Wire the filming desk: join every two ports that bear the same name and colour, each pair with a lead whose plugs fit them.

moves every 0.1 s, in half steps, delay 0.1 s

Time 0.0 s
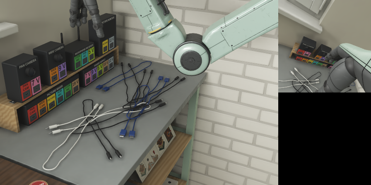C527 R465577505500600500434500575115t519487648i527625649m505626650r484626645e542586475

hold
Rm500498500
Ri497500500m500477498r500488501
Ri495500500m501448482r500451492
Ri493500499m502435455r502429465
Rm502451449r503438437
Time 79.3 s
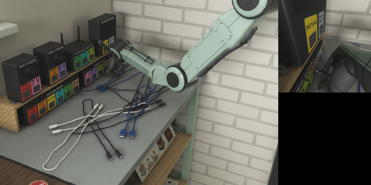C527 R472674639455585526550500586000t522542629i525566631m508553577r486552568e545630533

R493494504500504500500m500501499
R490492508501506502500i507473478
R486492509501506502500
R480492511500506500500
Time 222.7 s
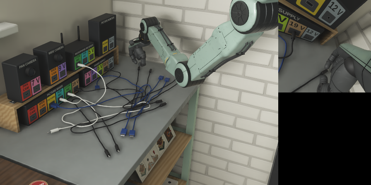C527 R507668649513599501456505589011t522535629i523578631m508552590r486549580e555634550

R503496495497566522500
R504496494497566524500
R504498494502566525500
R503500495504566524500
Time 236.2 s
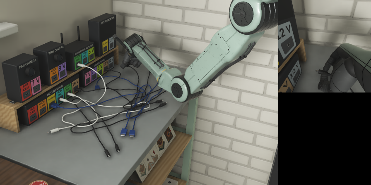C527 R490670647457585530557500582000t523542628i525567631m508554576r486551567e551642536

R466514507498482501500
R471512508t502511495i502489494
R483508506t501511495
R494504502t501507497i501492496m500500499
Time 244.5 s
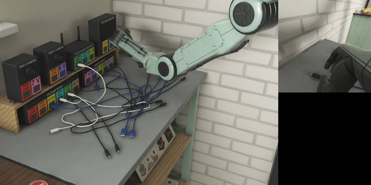C527 R521670644510585552598500481010t522536629i524577631m508553590r487548580e538626549

R503536516
R499528504
R498518501
R500510500
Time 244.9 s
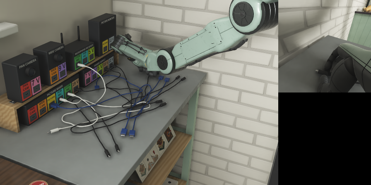C527 R522678648510585552598500481010t522536629i524577631m508553590r487548580e537621553

hold
hold
Rt500503500i500497500
Rt500504500i500495500
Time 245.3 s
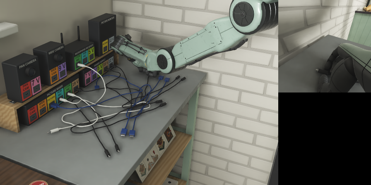C527 R522678648509585552598500482010t522536628i524577630m508553590r486548580e537621553

hold
Ri500495500
Ri500496501
Rt499501501i500496501
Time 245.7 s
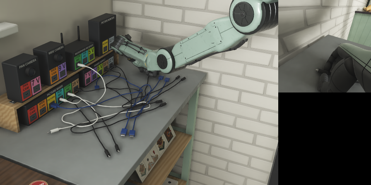C527 R522678648510585552598500481003t523540628i524572630m508553590r486548580e537621553

Rt499502501i500495501
Rt500503501i501495500
Rt499500500i500500499
Rt500501499i501498498m500500499r500500499
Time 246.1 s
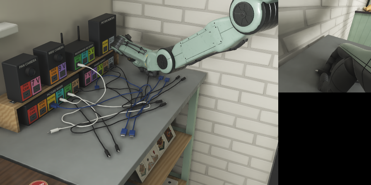C527 R522678648509585552598500481000t523541629i525568631m508553590r487548580e537621553

Rt500503498i501496497m500499496r500500497
Rr500500496
R500504500t500504499m500500496
R500496500m500500496r500500496
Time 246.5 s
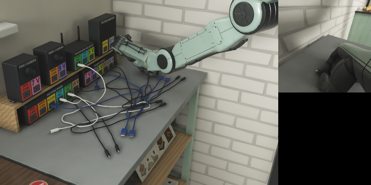C527 R522678648509585552598500482000t523542628i525567630m508552586r486548577e537621553

R500488500i500496499m500500496r500500497
R500478500t500503499i500497499m500500496r500500497
R501480497t500502500i500498500m500500496r500501497
R501490497m500501498
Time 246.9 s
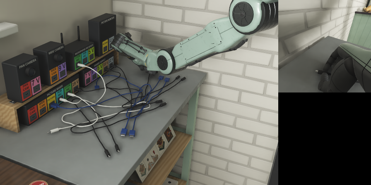C527 R522675648509585552598500482000t522542628i525567631m508552581r486548573e537622553

Rm500501500
Rr500501501
hold
R498488501500498500500t501504498i501496498
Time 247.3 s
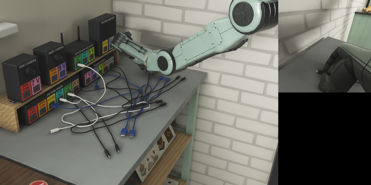C527 R522675648509585552598500482000t522542629i525568631m508553580r486550572e537622552

R496468499500496500500i501495497m500500498r500501498
R489452499500486500500t501506497i501494497m500500497r500501497
R484446497500474500500m500500497
R480448496499466498500t501507497i501494497m500501497r500501497
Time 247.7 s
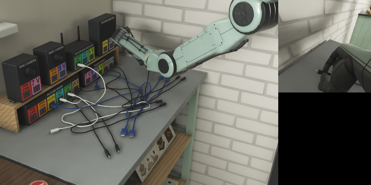C527 R520667648505585552599501489000t522542628i525567631m508553578r486551570e538624551

R475452496499460498500t501508497i501493497
R473458496500458500500t501509496i501492496
R474464498502458499500t502510495i502491495
R470466499502458499500t502511495i502490495
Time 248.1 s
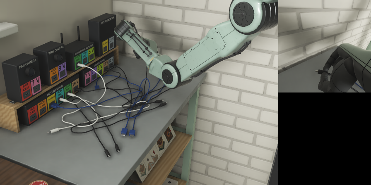C527 R514657647490585551598500520000t522542628i525567631m508554576r486552568e542632544

R468470498500458500500i502489494
R468472500501458502500
R466476501501458502500
R465476501500456500500i502490495
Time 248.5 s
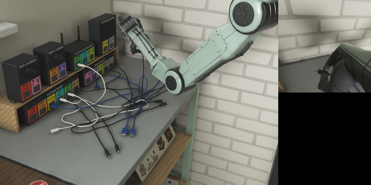C527 R506650647474585545587500550000t523543629i525567631m508554576r486552568e545637540

R463480502500456500500t500507497i501493497m500500499r500500499
R460482505501458502500t501508496i502492496
R454486507501458502500t501507497i502493497
R453492509500462500500t501508496i501492496
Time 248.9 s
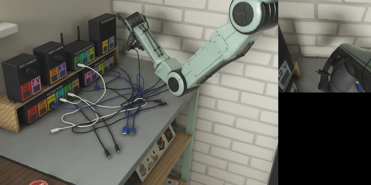C527 R496646647461585534566500575000t523542629i525567631m508554575r486552567e547638540

R451500512500470500500t501509495i501491495
R454506513501480502500t501511495i501490494
R464510512t501512494i502489494
R477508508500498500500
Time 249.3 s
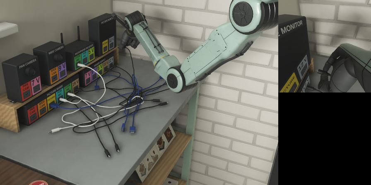C527 R486646649455585526550500587000t523542629i525567631m508554575r486552567e547636543

R491504503t501510495i502491495
Rt501507497i501494497
Rt501505497i501495497
hold
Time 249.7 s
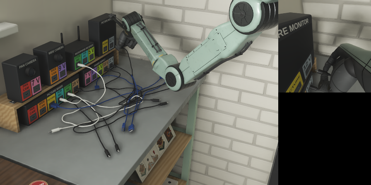C527 R484647650455585526549500587000t523542629i525567631m508554575r486552567e545635544

hold
hold
hold
R491502505501496504500
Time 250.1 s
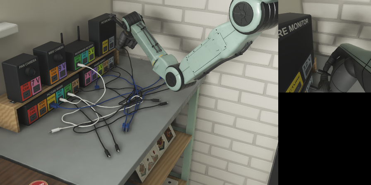C527 R484647650455585526549500587000t523542628i525566631m508554575r486552567e545635544

R482504508502494506500
R480502511501496504500
R482500508
R485498507
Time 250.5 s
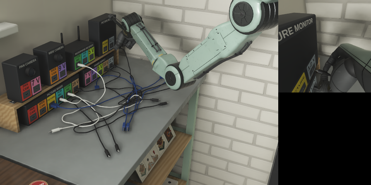C527 R480648652452584525547501588000t523542628i525566631m508554575r486552567e545634544

R491500505
R494500502
R494498502
Rt501507497i501494497m500500501
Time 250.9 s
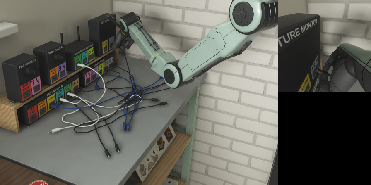C527 R478648652452584525547501588000t523542628i525566631m508554575r486552567e544632545

Rt501508497i501493497
Rt501510496i501492496
Rt502511496i502491496
Rt502514493i502487493r500500501
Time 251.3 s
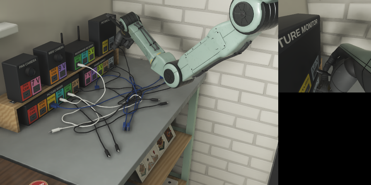C527 R478647653452584525547501588000t522542628i525566631m508554576r486552567e543632545

Rt504522487i505480486m500499501r500499502
R496500501500502500500t505528482i506474481
R497498503r500500501
R495496504500504500500t505529481i506474480m500501499r500501499
